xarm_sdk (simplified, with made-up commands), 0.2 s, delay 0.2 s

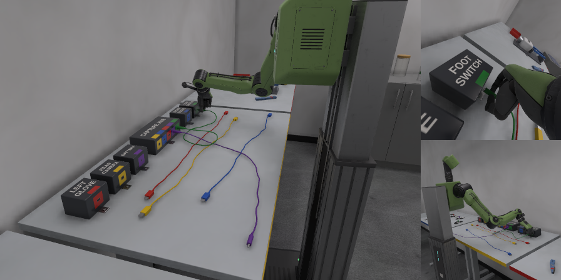R 445 -503 22, 4 2 -100, -10 -99 -3, 0, tips 17 36 105, 19 56 107, 7 45 63, -10 43 56. Base. Camera 183 920 517, 14 -90 -41, -99 -15 -1
arm.set_servo_cartesian([444.9, -502.5, 22.1, -178.4, -2.1, -6.0])
arm.set_gripper_position(0)
arm.move_thumb(17.5, 36.2, 105.4)
arm.move_index(18.7, 55.8, 107.0)
arm.move_middle(6.6, 44.8, 63.0)
arm.move_ring(-10.3, 43.4, 56.0)
base.move(0.0, 0.0, 0.0)

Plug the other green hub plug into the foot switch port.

arm.set_servo_cartesian([452.3, -503.3, 22.1, -177.8, -2.4, -6.0])
arm.move_thumb(21.9, 58.8, 92.0)
arm.move_index(24.6, 33.3, 88.6)
arm.move_middle(6.6, 44.9, 62.9)
arm.move_ring(-10.3, 43.5, 56.0)
